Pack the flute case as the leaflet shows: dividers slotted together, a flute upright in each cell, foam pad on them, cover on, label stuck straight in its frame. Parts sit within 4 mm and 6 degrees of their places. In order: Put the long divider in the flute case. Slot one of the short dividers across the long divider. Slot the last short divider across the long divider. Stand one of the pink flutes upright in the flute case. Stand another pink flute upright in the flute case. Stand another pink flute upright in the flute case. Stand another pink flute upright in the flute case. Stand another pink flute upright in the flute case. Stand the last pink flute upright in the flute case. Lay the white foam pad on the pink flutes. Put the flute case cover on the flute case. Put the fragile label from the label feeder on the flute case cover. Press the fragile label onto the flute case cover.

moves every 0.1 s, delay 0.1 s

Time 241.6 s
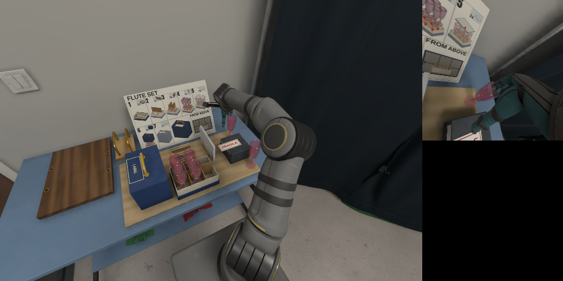C545 R519628413500600499535501594078t513494605i518585606m503585606e540566314

R518504534501500500500
R512502523
R506501513
hold
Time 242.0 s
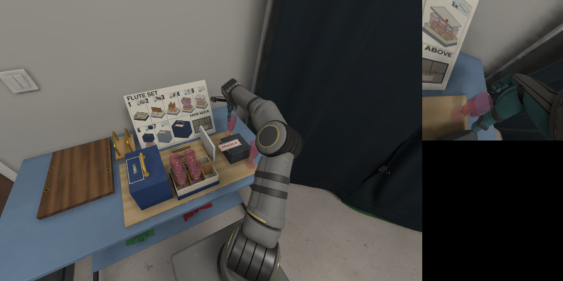C545 R526629425500600499535500594078t513494605i518585606m503585606e540577323

hold
R500500500500500500500
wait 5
R499499500
hold
hold
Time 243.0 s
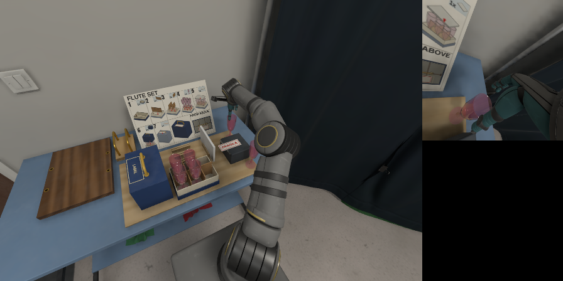C545 R526629425500600500535500594078t513494605i518585606m503585606e540578325

hold
R500506499t500502500i500498500m500498500
R499513499t500508500i500492500m500492500
R499519499t500511500i500489500m500489500
R499521500t500511500i500490500m500489500
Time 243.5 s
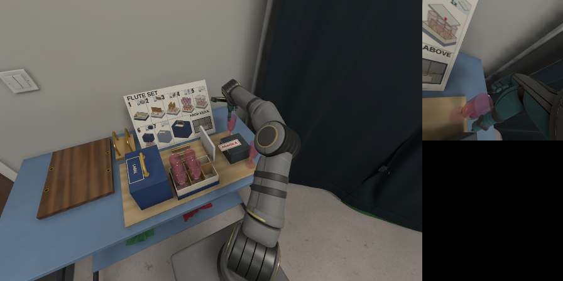C545 R526631425500600500535500594073t513496605i518582606m503583606e540578325

R499518499t500510500i500490500m500488500
R499513500t500503500i500499500m500499500
R500507500t500516498i500490499m500495499
R500503500t500503500i500498500m500497500
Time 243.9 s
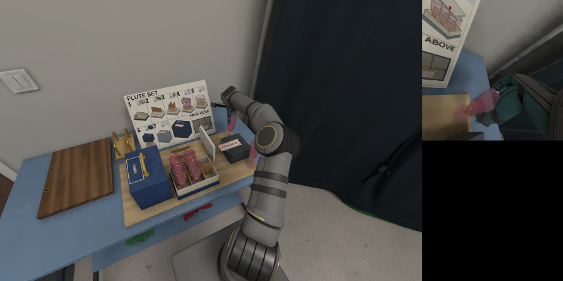C545 R525637425500600500535500594049t513508605i518570606m503570606e540579325

Rt500503500i500497500
Rt500507499i500495499m500497499
Rt501516497i499490498m500496499
hold
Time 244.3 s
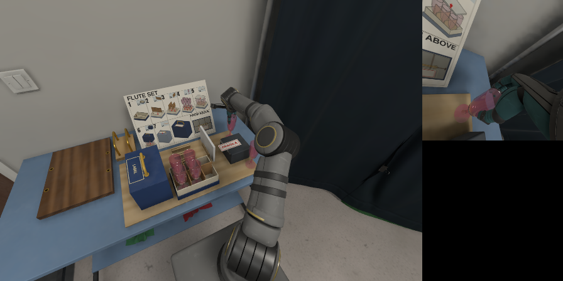C545 R525638425500600500535500594042t513512605i518567606m503568605e540579325

Rt501512498i500492499m500495499
Rt500508499i500494500
Rt500505500i500496500m501496500
Rt500504500i500497500m501497500
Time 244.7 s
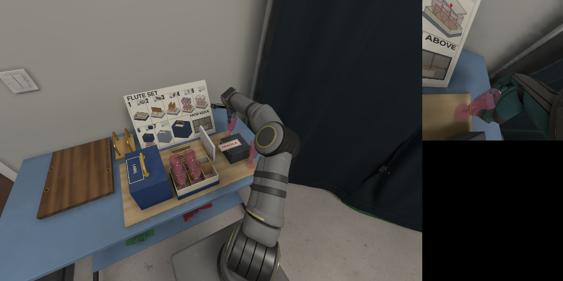C545 R525638425500600500535500594039t513515604i518566605m503568605e540579325

Rt500503500i500498500m500498500
Rt500503500i500499500m500499500
Rt500502500
hold
Rt500502500i500499500
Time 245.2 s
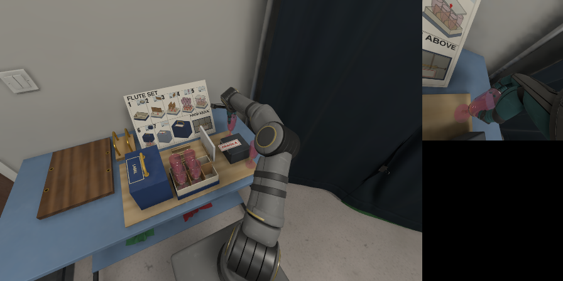C545 R525638425500600500535500594042t513513605i518566605m503567605e540579325

R500498500t500504500
R500488500t501509499i499496500m500497500
R500475499t501513498i499493499m500496499
R497459496t501513498i499492499m500495499
R494449490t501511498
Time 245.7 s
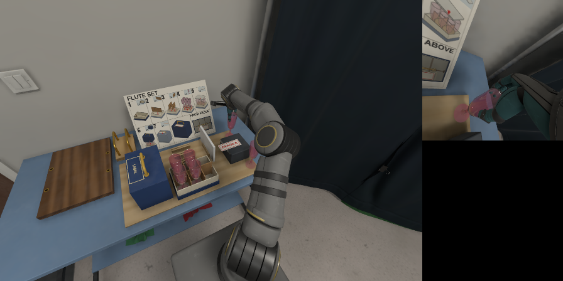C545 R525633425500600500535500594040t513514605i518566606m503567605e540578325

R488444481i500493499e498478483
R482447471
R475455460t500512498m501495499
R470464452t500513498i500492499m501494499
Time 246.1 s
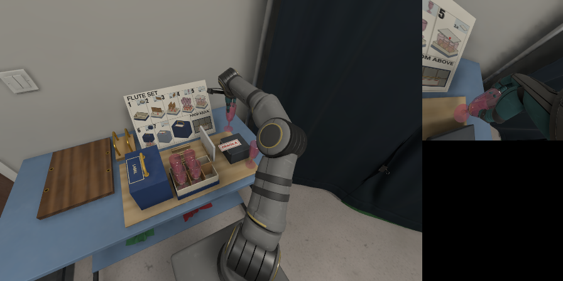C545 R521615418500600500535500594039t513514604i518565605m503567605e539571319

R466473446
R464480444m500494499
R463483442e483471452
R464485443e478475451
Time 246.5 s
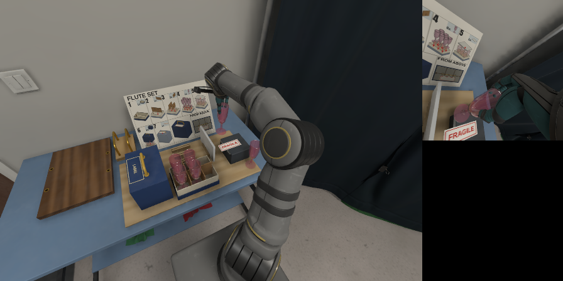C545 R509605400500600501535499594039t513514604i518565605m504567605e536558305

R468488449e474480453
R473491456
R476496461
R478503465
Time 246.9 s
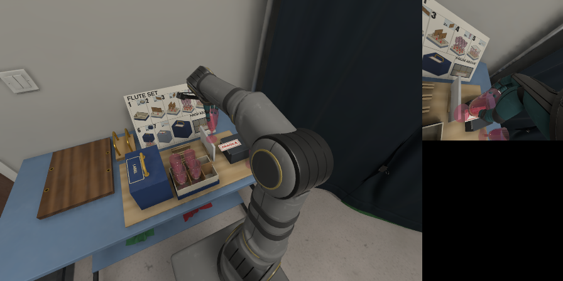C545 R498601383500600501535499594039t513514604i518565605m503567605e527551288

R478512468
R483522475
R489529482
R495530490
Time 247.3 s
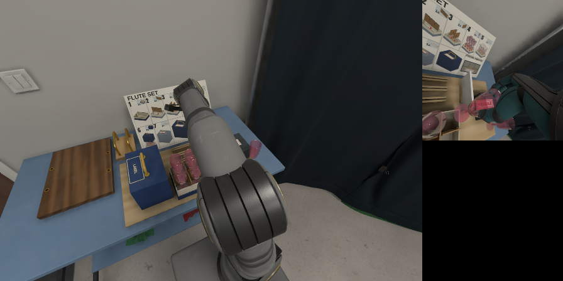C545 R492606372501600500535500594039t513514604i518565605m503567605e508550273

R498524496
R500514499
hold
hold
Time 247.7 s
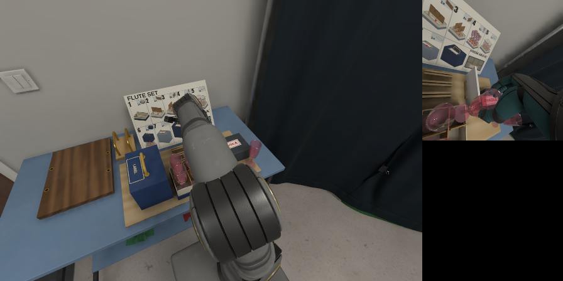C545 R490613370500600500535500594039t513514604i518565605m503567605e506551271

hold
R500500501
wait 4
R501500501
hold
hold
R500502501
R498503500500500499500
R498503500500501498500
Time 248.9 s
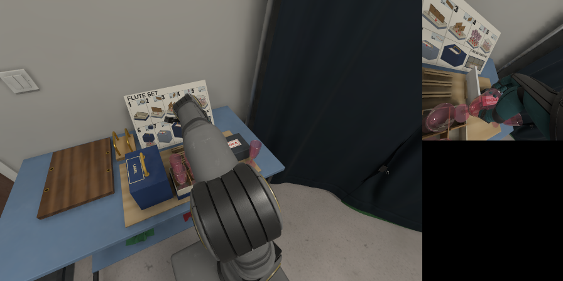C545 R490614370500600500535500594039t513514604i518565605m503567605e506551271

R499503500
R500505500
R500508500
R500511499t502513498i499492499
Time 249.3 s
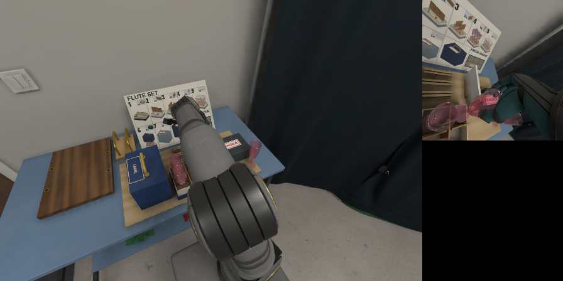C545 R490615370502600500536499593039t513514604i518565605m503567605e505551272

R500512498
R499513497
R500513497
R500514498
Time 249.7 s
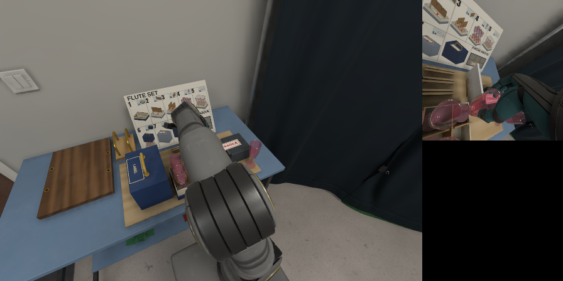C545 R489619369502600500536499593039t514514605i518565605m503567605e504551272

R501516500
R500521501
R500526502
R500529502t499513498
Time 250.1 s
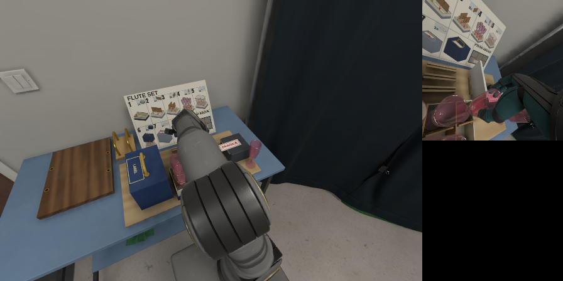C545 R490625369502600500536499593039t514514605i518565605m503566605e503552273

R501528502
R501522501
R501516501
R500509500
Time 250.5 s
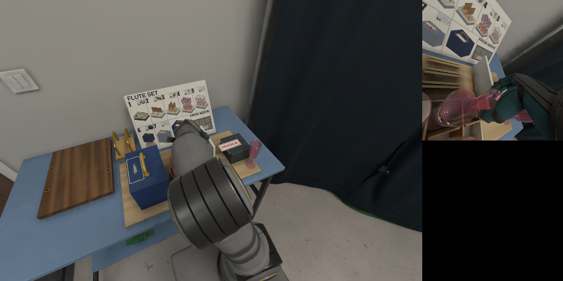C545 R490634369502600500536499593039t513514605i518565605m503567605e498553275

R500506501
R500504501
hold
hold
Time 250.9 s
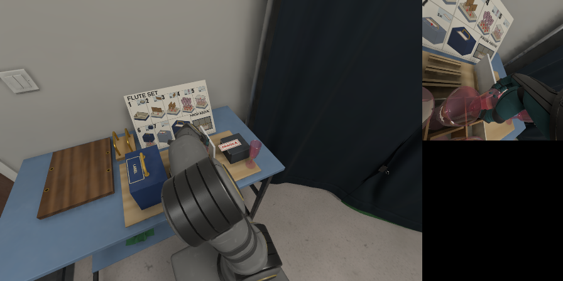C545 R489637369502600500536499593039t513514605i518565605m503567605e497554276

R500501500
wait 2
Rt500507499i500496499m500497499
R501500501t501500500i500499500m500499500
Rt500499500i500501500m500501500
Rt500498500i500502500m500502500
R501500500t500498500i500502500m500503500
R502498499t500498500i500503500m500503500
R502489499t500492500i500508500m500508500
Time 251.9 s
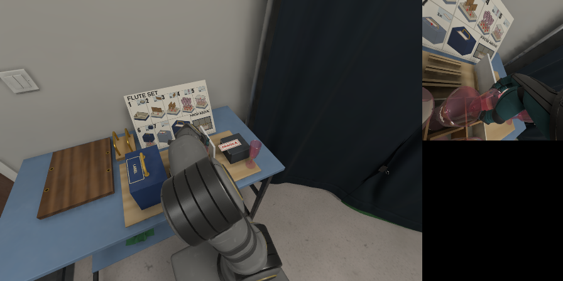C545 R489637369502600500536499593044t513512605i518567605m503569605e496554276

R502479500t500487500i500513500m500512500
R504470501t500484500i500514500m500515500
R507466502i500511500m500509500
R514471503
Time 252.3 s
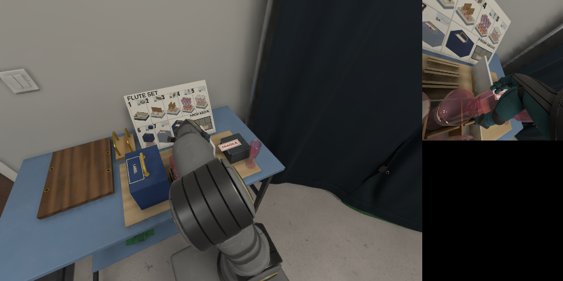C545 R490632369502600500536499593067t513500605i518579606m503580606e500552274

R522479504
R534491506
R545499508500500500500
R555505509
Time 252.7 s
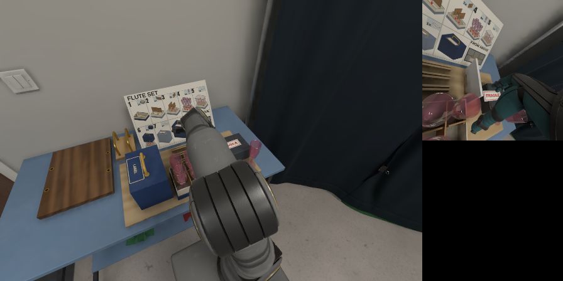C545 R497623370502600500536499593078t513494605i518585606m503584606e506551272

R560507510500500501500
R563507510
R563508510
R563508510
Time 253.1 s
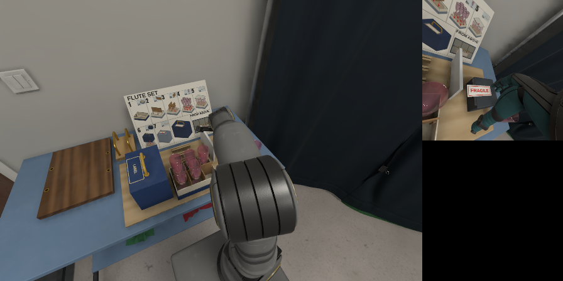C545 R516625373501600500536500593078t513494605i518585606m503584606e512549275

R561508510500500500500
R555506509
R547505508
R535504506
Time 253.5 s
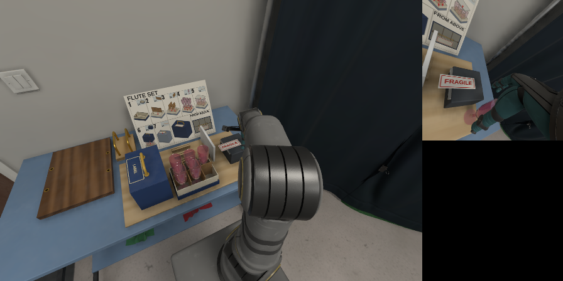C545 R537628376500600500536500593078t513494605i518585606m503584606e520549280

R524503504
R513502502500500500500
hold
hold
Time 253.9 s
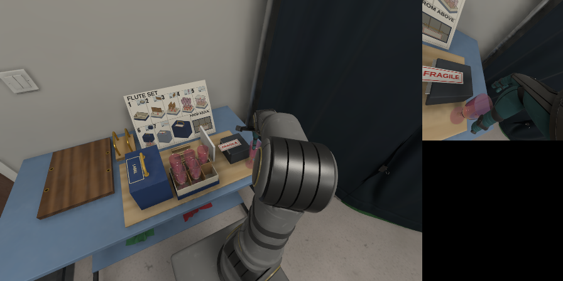C545 R547629378500600500536500593078t513494605i518585606m503584606e525549283

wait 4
R499499501
hold
hold
hold
R500506500t500502500i500499500m500498500
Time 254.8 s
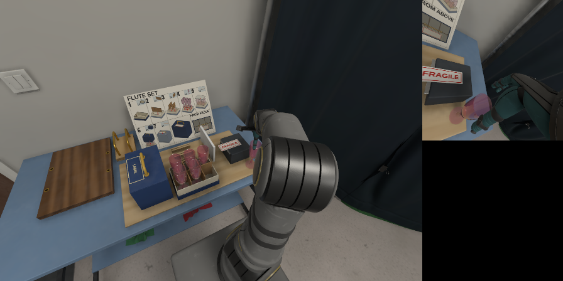C545 R547629378500600500536500593078t513494605i518585606m503584606e525549283

R499513500t500508500i500493500m500492500
R499520500t500511500i500490500m500489500
R499521501t500511500i500490500m500489500
R499519500t500510500i500491500m500489500
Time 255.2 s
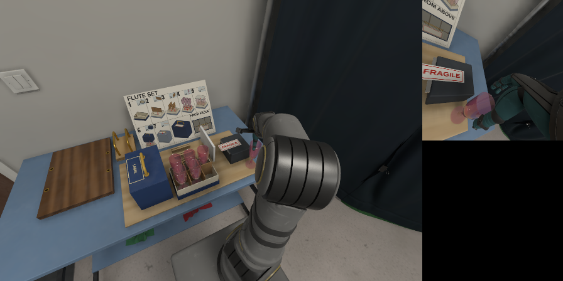C545 R547633378500600500535500593065t513500605i518579606m503578606e527550284

R499513501t499504500i500491500m500495500
R500507500t500504500i500498500m500495500
R500503500t500503500i500497500
Ri500498500
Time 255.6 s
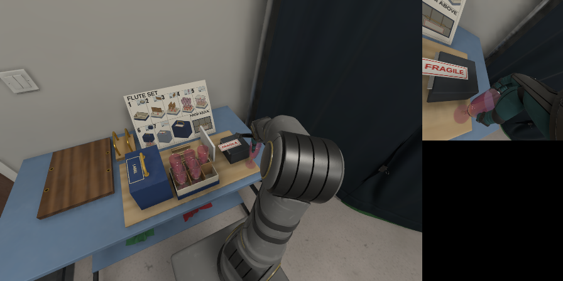C545 R547638378500600500536500593048t513508605i518569606m503569606e529550286

Rt500499500i500500499
Rt500511499i499493499m500495499
Rt501526495i499484497m501490498
Rt502534490i499479495m501487496
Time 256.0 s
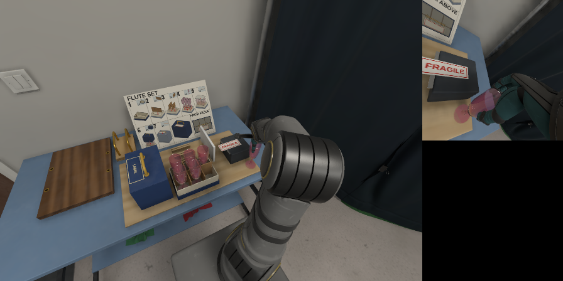C545 R547638378500600500536500593044t513511605i518567605m503567606e529550286

R500500501t502525493i500485497m501490497
Rt501518496i500488498m500490498
Rt501512498i500492499m500492499
Rt500508499i499494499m500493499
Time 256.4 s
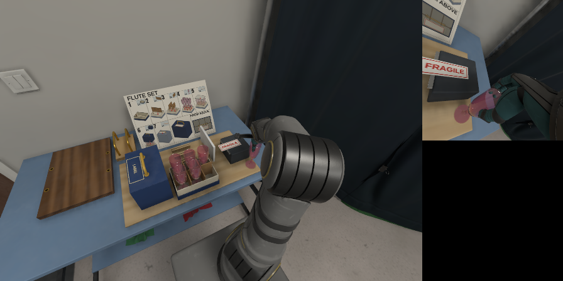C545 R547638378500600500535500593038t513514604i518564605m503565605e529550286

Rt500506499i499496500m500494499
Rt500505499i500498500m500495499
Rt500505499i500499500m500496499
Rt500504500
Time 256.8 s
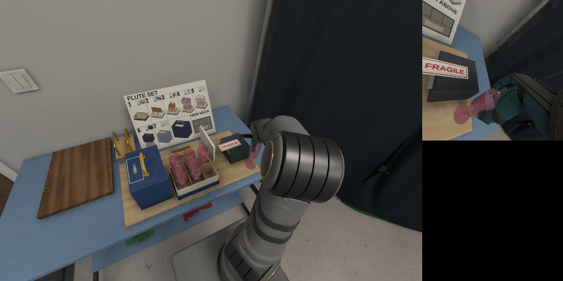C545 R547638378500600500536500593040t513512604i518564605m503565606e529550286

R500498500t500506500
R500489500t500510499i500496499m501495499
R500477500t500515498i500493499m501494499
R496462499
R490452496m500493499
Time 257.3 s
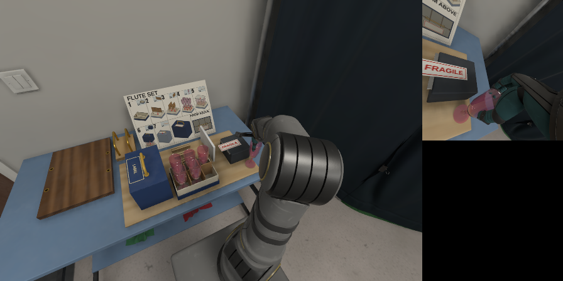C545 R547635377500600500536500593040t513512605i518564605m503565605e528550285

R480451492
R471456488
R459467483e458503471
R451477478
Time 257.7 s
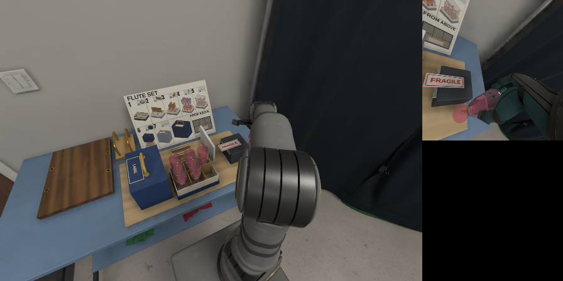C545 R541619375500600500535500593039t513512604i518564605m503565606e517549277

R443488475
R440495473
R439500473
R440501473500500501500e472518466
